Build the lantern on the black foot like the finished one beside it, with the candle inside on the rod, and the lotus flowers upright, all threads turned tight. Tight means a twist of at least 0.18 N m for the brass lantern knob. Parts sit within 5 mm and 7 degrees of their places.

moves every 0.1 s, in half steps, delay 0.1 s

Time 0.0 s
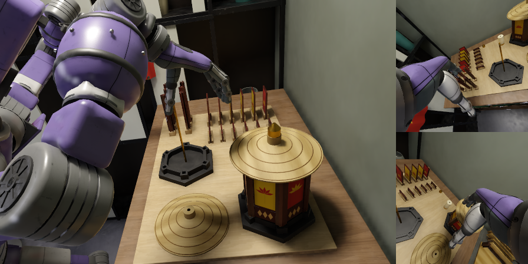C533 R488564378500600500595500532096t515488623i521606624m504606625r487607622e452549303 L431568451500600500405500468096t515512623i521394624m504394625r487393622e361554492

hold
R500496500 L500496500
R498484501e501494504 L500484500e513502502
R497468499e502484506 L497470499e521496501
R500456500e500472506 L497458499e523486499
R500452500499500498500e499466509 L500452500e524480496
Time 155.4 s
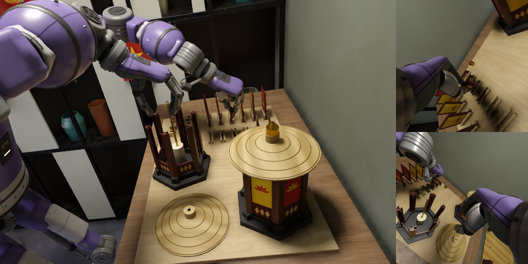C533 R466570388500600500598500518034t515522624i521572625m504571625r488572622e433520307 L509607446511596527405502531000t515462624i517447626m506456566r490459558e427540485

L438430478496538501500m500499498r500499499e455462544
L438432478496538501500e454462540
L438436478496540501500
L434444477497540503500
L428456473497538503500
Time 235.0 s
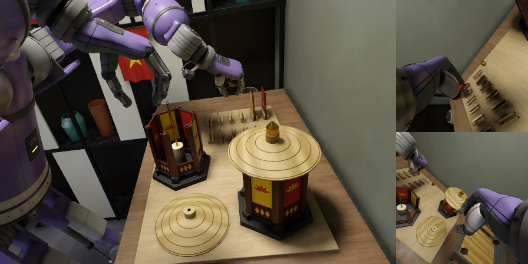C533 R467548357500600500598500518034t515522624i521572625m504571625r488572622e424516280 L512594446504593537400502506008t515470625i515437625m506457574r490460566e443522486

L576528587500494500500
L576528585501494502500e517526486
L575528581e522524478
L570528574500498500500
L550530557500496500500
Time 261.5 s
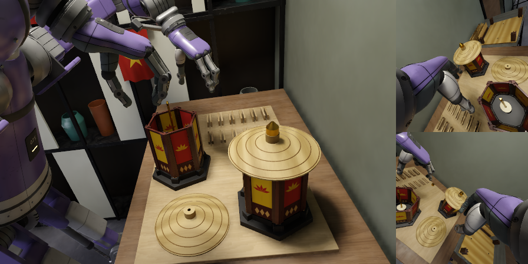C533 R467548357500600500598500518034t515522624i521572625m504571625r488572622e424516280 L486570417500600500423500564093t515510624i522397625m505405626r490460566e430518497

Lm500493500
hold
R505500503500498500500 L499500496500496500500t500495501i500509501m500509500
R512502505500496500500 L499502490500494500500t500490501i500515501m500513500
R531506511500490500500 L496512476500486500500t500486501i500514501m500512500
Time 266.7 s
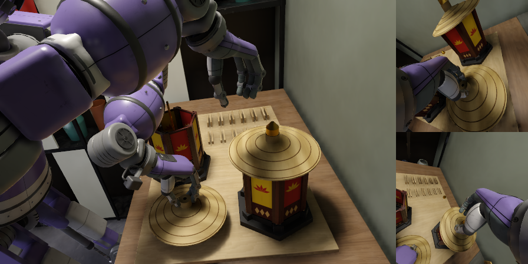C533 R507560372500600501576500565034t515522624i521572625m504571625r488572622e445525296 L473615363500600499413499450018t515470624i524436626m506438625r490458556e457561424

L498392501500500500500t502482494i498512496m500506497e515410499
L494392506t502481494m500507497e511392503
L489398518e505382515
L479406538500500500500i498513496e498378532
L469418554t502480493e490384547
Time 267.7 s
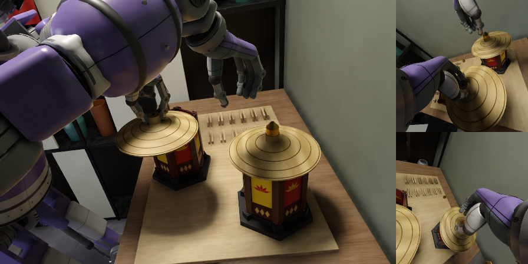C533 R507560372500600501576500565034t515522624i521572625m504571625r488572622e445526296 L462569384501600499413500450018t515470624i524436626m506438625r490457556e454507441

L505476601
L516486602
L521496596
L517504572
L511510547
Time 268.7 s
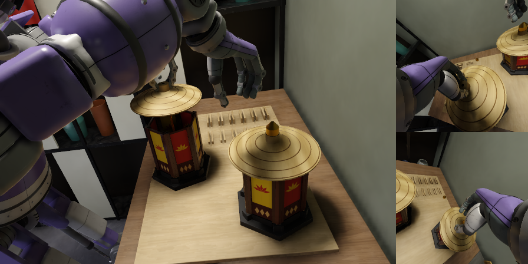C533 R507560372500600501576500565034t515522624i521572625m504571625r488572622e445525296 L465567414500600499413499450018t515470624i524436626m506438625r490457556e443505476

hold
hold
Lt504479493m500507497
Lt504478493m500508497
Li498515495
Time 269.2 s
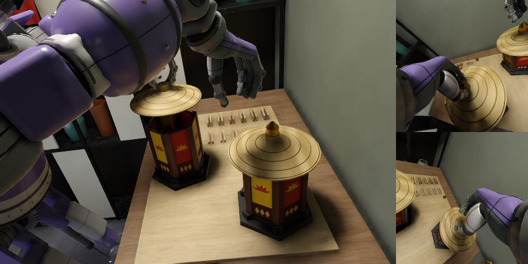C533 R507560372500600501576500565034t515522624i521572625m504571625r488572622e445525296 L465567414500600499413500450018t515470624i523436626m506439625r490457556e443505475

hold
hold
L500502500501500497500
L498504501502500493500t502479493i498514495m500506497
L496508501502500493500
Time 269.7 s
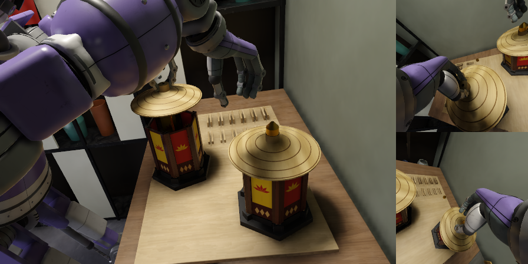C533 R507560372500600501576500565034t515522624i521572625m504571625r488572622e445525296 L465567414501600499413501450018t516470624i524436626m506439625r490457556e443505475

L498510501501500496500
L501510502
L501510502
L500512500
L500512500e501498496
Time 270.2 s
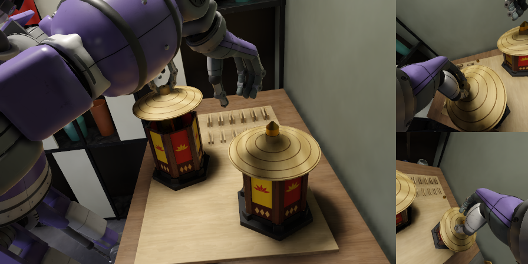C533 R507560372500600501576500565034t515522624i521572625m504571625r488572622e445525296 L465569414504600500414504450018t515470624i524436625m506439624r490457556e444506475

L500510500
L500508500
L500510500
L500512500
L500512500
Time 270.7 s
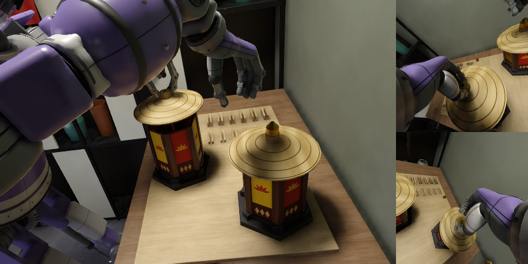C533 R507560372500600501576500565034t515522624i521572625m504571625r488572622e445525296 L465572414504600500413504450018t515470624i524436625m506439624r490457556e444507474

L500510500
L500510500
L500510500
L500510500
L500510500
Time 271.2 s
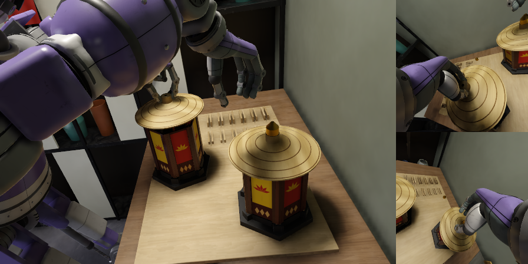C533 R507560372500600501576500565034t515522624i521572625m504571625r488572622e445525296 L465575414504600500414504450018t515470624i524436625m506439624r490457556e445508474

L500512500
L499512498
L499510498
L498510501
L498510501
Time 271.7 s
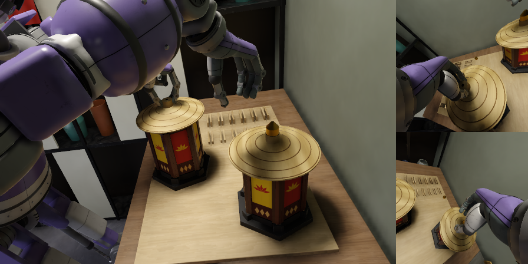C533 R507560372500600501576500565034t515522624i521572625m504571625r488572622e445525296 L465578414504600500414504450018t515470624i524436625m506439624r490457556e447510473

L500510500
L500510500
L500510500
L500512500
L500512500
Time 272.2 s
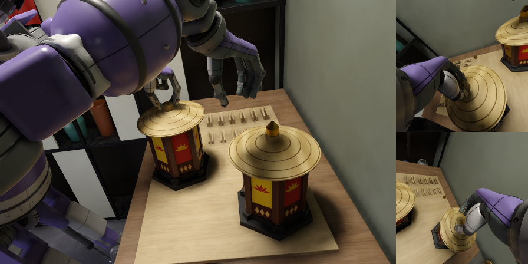C533 R507560372500600501576500565034t515522624i521572625m504571625r488572622e445525296 L465581414504600500414503450018t515470624i524436625m506439624r490457556e448512472

L500508500
hold
Lt504478493i497515495
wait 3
L500502500t502489497i499508498m500503499
Lt500500499i500501500m500501500
Lt500501500i500499500m500499500
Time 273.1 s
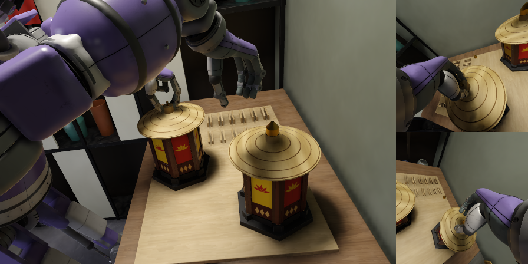C533 R507560372500600501576500565034t515522624i521572625m504571625r488572622e445525296 L465583414504600500413503450018t515470624i524436626m506438625r490457556e448513472

Lt500501500i500498500m500498500
Lt500501500i500498500m500497500
Lt500502500i500497500m500497500
Lt500508500i500492499m500491500r500502504
Lt500513500i500488499m500486500r500501505
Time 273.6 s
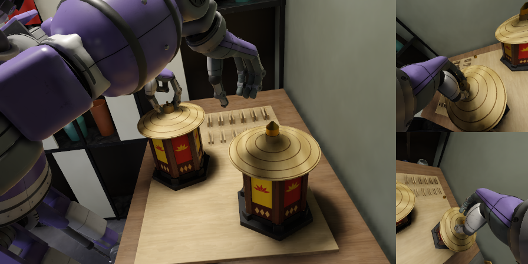C533 R507560372500600501576500565034t515522624i521572625m504571625r488572622e445525296 L465583414504600500414503450028t515475624i524431626m506433625r490457556e448513472

Lt500512500i500489499m500487500r500501505
Li500493500r500501506
Lr500501505
Lr500501504
hold
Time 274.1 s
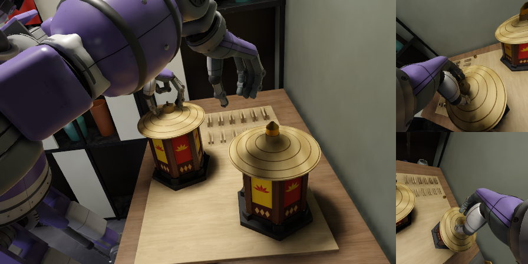C533 R507560372500600501576500565034t515522624i521572625m504571625r488572622e445525296 L465583414504600500414503450051t515486624i524420625m506420625r490459564e448513472

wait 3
L500494500
L500486500
L507474502500502500500
L517462501500508500500
L532460502500516500500e476482524
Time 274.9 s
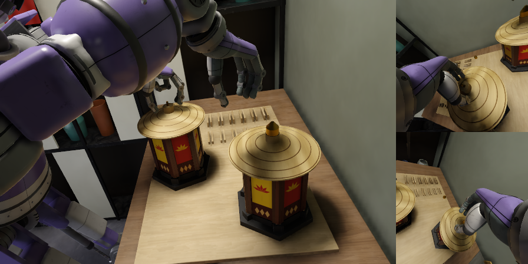C533 R507560372500600501576500565034t515522624i521572625m504571625r488572622e445525296 L465580414504600500413504450052t515487624i524420625m506420625r490460566e447512473

L550466505501524502500e475492533
L565474506501530502500e477504539
L571482506499534503500e480512536
L573484506501536502500
L576484507500536500500
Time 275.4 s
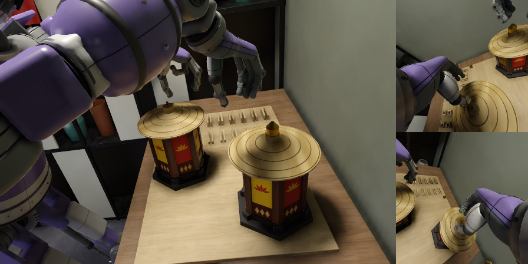C533 R507560372500600501576500565034t515522624i521572625m504571625r488572622e445525296 L479572415502600499404502471052t515487624i524420625m506420625r490460566e442511481

L578484506500538500500
L578484506501538502500
L573486506501536502500
L564490504500532500500e503508501
L549494503500524500500
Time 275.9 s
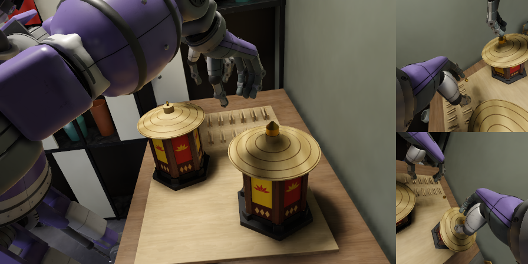C533 R507560372500600500576500565034t515522624i521572625m504571625r488572622e445525296 L498568416500600500400500503052t515487624i524420625m506420625r490460566e440515486

L532496502500516500500
L517500501500508500500
L506498500
hold
L500500500
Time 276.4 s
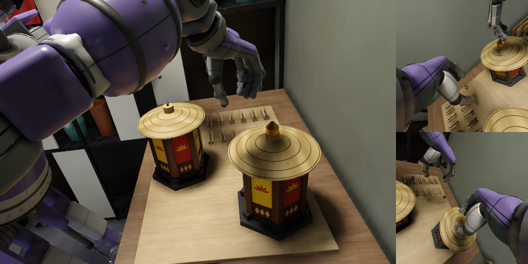C533 R507560372500600501576500565034t515522624i521572625m504571625r488572622e445525296 L506567417500600500401500516052t515487624i524420625m506420625r490460566e441516485

hold
B500502500
B500508500
B501516499
B502524499
B502529499
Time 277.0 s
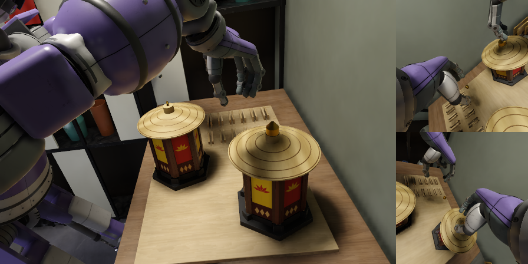C533 R507560374500600501576500565034t515522624i521572625m504571625r488572622e445525299 L506567419500600500401500516052t515487624i524420625m506420625r490460566e442516488

B502532499
B502530499
B502524500
B501517500
B500508500
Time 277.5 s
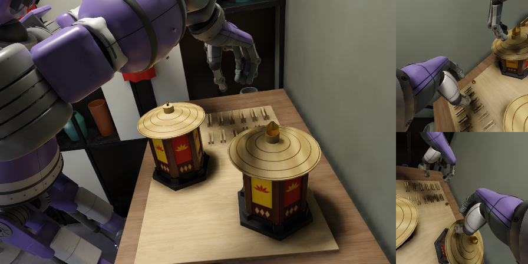C533 R508560390500600500576500565034t515522624i521572625m504571625r488572622e446525314 L507567435500600500401500517052t515487624i524420625m506420625r490460566e443516503

hold
hold
hold
hold
hold
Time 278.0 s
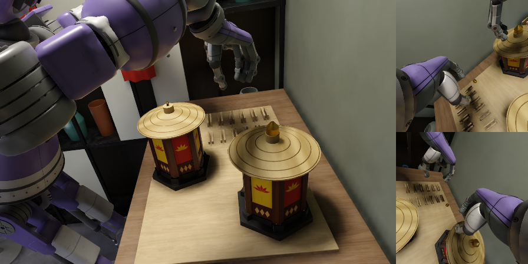C533 R508560391500600501576500564034t515522624i521572625m504571625r488572622e446525316 L507567436500600500401500517052t515487624i524420625m506420625r490460566e443516505

hold
hold
R496496493500504500500 L506506498t500498500i500502500m500501500
R490490482500508500500 L513516500t500496500
R479482463500516500500 L525538498500502500500t501489500i499505500m500504500r500500498
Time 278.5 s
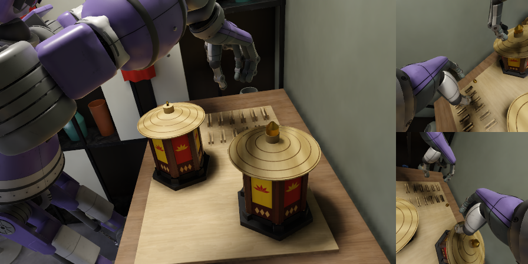C533 R507560390500600501578500563034t515522624i521572625m504571625r488572622e445525314 L508567436500600500401500517050t515486624i524420625m506421625r490460566e444517504

R468476445500522500500 L539558496500504500500t500497500i500501500m500501500r500500501
R458472429500528500500 L551576494t500502500r500500501
R453472421500534500500 L557586494500504500500e531542471
R450472417498536501500 L557590494e531546467
R449472415498536501500 L559592495499504498500e529548465
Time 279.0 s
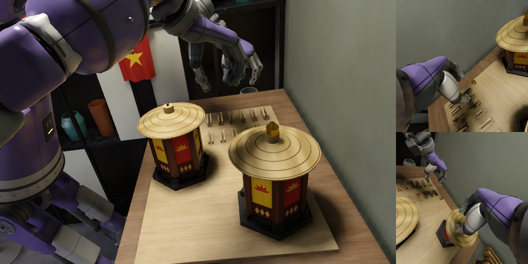C533 R498554376501600501589499546034t515522624i521572625m504571625r488572622e434523304 L518583435499600500402499519046t515483624i524422625m506422625r490460566e449525500

R454474424498532501500 L558592496499504498500e528552462
R463480436499528503500 L558592496501504497500e528554455
R473486454499520503500 L559596495499504498500e526560450
R484494471500512500500 L561594495499504498500
R494496487500504500500 L558588496
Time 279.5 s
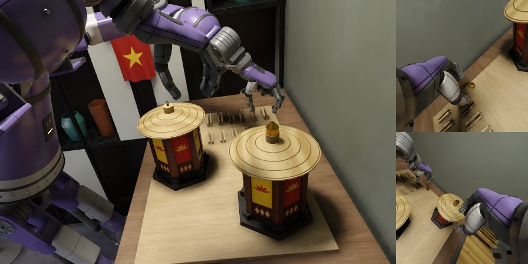C533 R487548358500600500598500520034t515522624i521572625m504571625r488572622e421523295 L534607434499600500403499523047t515484624i524422625m506422625r490460566e457539488

R499500496 L551584496499502498500
L537570497499502498500
L525552498
L514530498
L506514498
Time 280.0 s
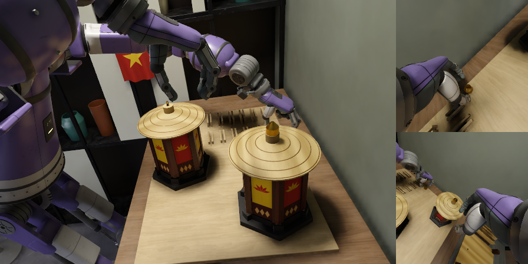C533 R487548356500600500598500518034t515522624i521572625m504571625r488572622e419523294 L545627433499600500403499525047t515484624i524422625m506422625r490460566e460554474

L502504499
hold
L500500500500502500500
hold
hold
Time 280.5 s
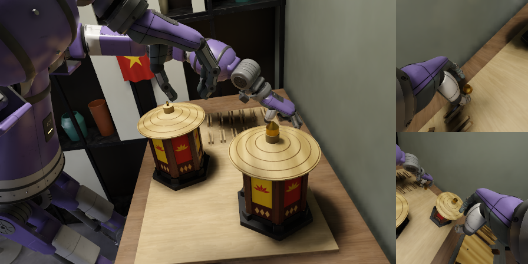C533 R487548356500600500598500518034t515522624i521572625m504571625r488572622e419523294 L546629433500600500403500525047t515484624i524422625m506422625r490460566e459556472

L500516500t500497500i500503500m500502500
L500532500t500492500i500508500m500508500
L500532500t500488500i500512500m500511500
L501520502t500489500i500512500m500511500
L500510500t500491500i500505500m500504500
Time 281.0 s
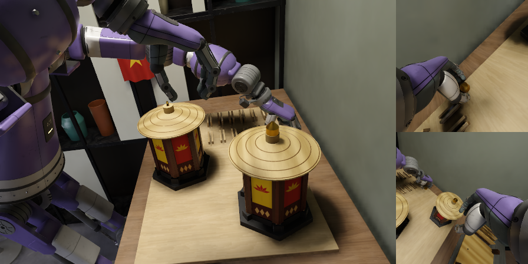C533 R487548356500600500598500518034t515522624i521572625m504571625r488572622e419523294 L546633433500600500403500526034t515478624i524429625m506429625r490460566e459559470

Lt500498500i500504500m500504500
Lt500498500i499500500m500503500
Lt501487496i499508498m500507498r500500499
Lt503471489i498515495m500512495r500500497
Li498515495
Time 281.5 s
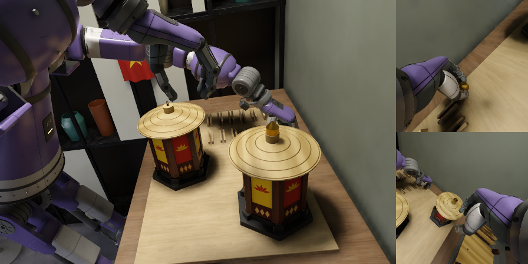C533 R487548356500600500598500518034t515522624i521572625m504571625r488572622e419523294 L546634433500600500403500526019t515471624i524436625m506436625r490460566e459560469

Li497516495m499513495r500500497
Li497516495r500500497
Lt503477491i498515495m499511495
Lt503480493i498513496m500509496r500500497
Lt502485495i498510497m500506497r500500497
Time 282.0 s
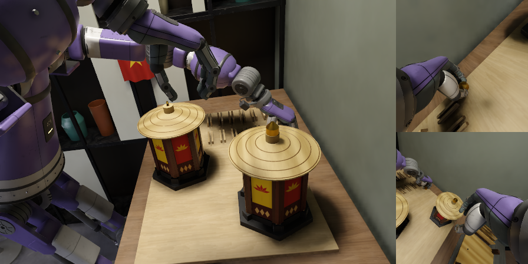C533 R487548356500600500598500518034t515522624i521572625m504571625r488572622e419523294 L546634433500600500403500526016t515468624i524437625m506438624r490460561e459560469

L500494500501502502500t502487496i498508497m500505498
L500484500t502489497i499508498m500504499r500499497
L499464498500500500500t502489497
L497444499500496500500t502488497m500505498e505454528
L486426496500492500500r499499499e505436541
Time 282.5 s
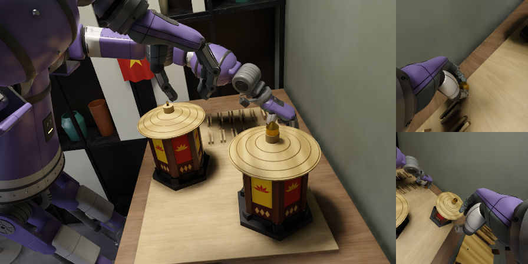C533 R487548356500600500598500518034t515522624i521572625m504571625r488572622e419523294 L546631433499600500404499526018t515469624i524436626m506437625r490459557e459558471

L470416493500488500500e499428549
L450414489500486500500r500498499
L436420485500484500500t501489497i499507498m500504499
L427426482501484502500m500503499
L422420481501484502500t501490497
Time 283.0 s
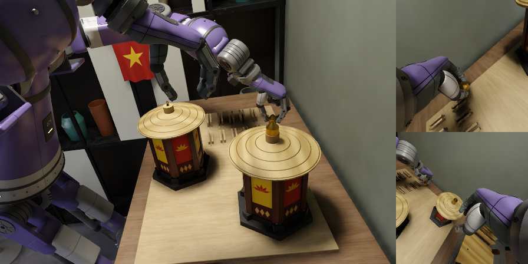C533 R487548356500600500598500518034t515522624i521572625m504571625r488572622e419523294 L536611431500600500401500516018t515470624i524437626m506438625r490457556e458541483

L420422480499486503500e483438531
L422424479499486503500t502491497i499506498
L422424479501486502500t502490497
L422428481501484502500i499507498
L415434477501484502500t502487497i498508498m500505498
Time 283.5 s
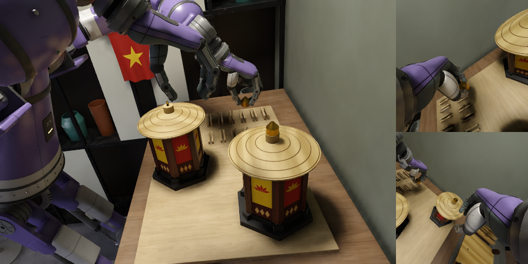C533 R487548356500600500598500518034t515522624i521572625m504571625r488572622e419523294 L516590426500600500400500502018t515470624i524437625m506437625r490456556e454526491

L410446476501484502500t502485496i498509497m500506497e489456499
L405458474501486502500e492458490
L399468474501486502500i499510497m500506498e493462485
L397474473501486502500e498466475
L395480473501484504500e502468466
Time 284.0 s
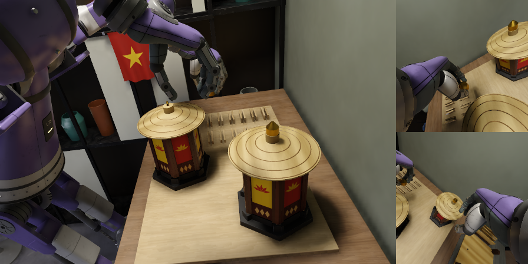C533 R487547357500600500598500518034t515522624i521572625m504571625r488572622e419523294 L492577420501600499401501488017t515470624i524437625m506438624r490456556e451515490

L401480473501486502500e502468461
L410482475501488502500t501487496e503470457
L431494480501490502500t501488497i498509498m500505498
L456504487i498508498
L479508492501498502500t501489497m500504498
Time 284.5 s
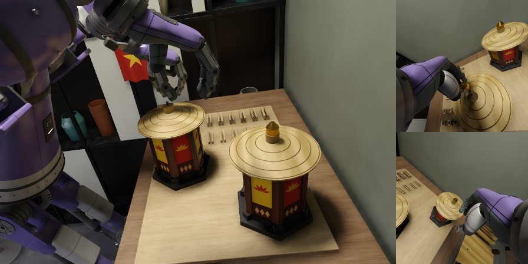C533 R486548356500600500598500518034t515522624i521572625m504571625r488572622e420524294 L467573414500600500403500476017t515470624i524437626m506438625r490456556e452507480

L493506498t502490498i499507498
L498504501t502491498i499506498m500503499
Lt501492498
Lt501492498i499505498m500502499
Lt501493498
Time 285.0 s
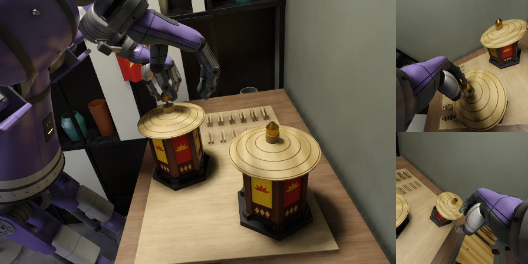C533 R487548356500600500598500518034t515522624i521572625m504571625r488572622e420524294 L465574414500600500403500475018t515471624i524437626m507438625r490456556e452508480

Li499505499m499502500r500501501
Lt501491498i499506499
Lt502487497i499508498m500504499
Lt502488497
Lt501490498
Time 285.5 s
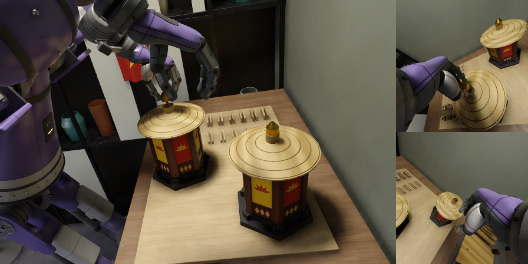C533 R487548356500600500598500518034t515522624i521572625m504571625r488572622e420524294 L465574413500600500403500475018t515470624i524437626m506437625r490457556e452508480

Lt501493498i498506498m500503498
Lt501495499i498505499m500502499
L500502500t501496499i499504499m500501500r500501502
L501504502r500501503
L501508502
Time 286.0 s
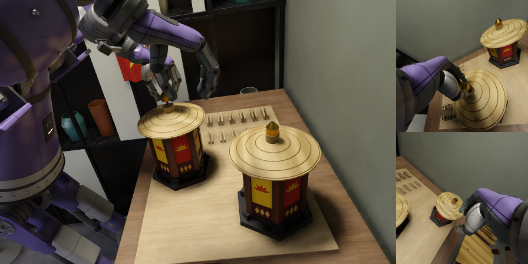C533 R487548356500600500598500518034t515522624i521572625m504571625r488572622e420524294 L465574413500600500403500475019t515471625i524437626m507437625r490458557e452508480

L501510502i499504499r500500502
L500510500t501496499i499503499r500500502
L500510500m500501499r500501502
L500510500t501497499r500501502
L500510500t501495499
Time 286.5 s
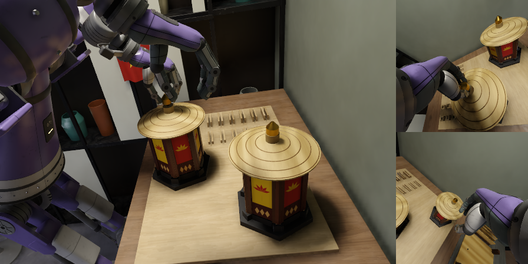C533 R487548356500600500598500518034t515522624i521572625m504571625r488572622e420524294 L465577414500600500403500475019t515471624i524437626m507437625r490459561e453510479

Lt501491498i499505498m500502499
L497504499t501488497i499507498m499504499r500499498
L500500500t501486497i499508498m499505499r500500497
Lr500500497
Lt502488497r500499497
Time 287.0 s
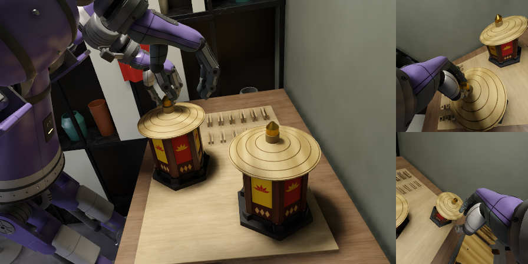C533 R487548356500600500598500518034t515522624i521572625m504571625r488572622e420524294 L465578414500600500403500475018t515470624i524437626m506438625r490459560e453510479

hold
hold
Lr500499498
L500500500500520500500t501490497m500503498
L500500500500560500500
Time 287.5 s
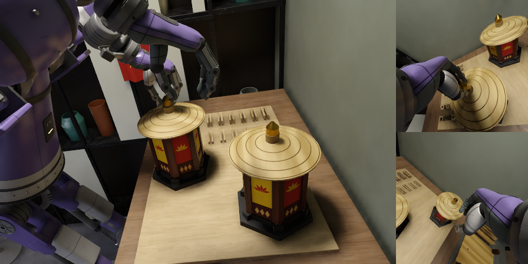C533 R487548356500600500598500518034t515522624i521572625m504571625r488572622e420524294 L465577414500600500403500477017t515470625i524437626m506438625r490457556e453510479

L500502500500592500500
L500500500500604500500
L500500500500606500500
L498502501500608500500
L499502503499606503500
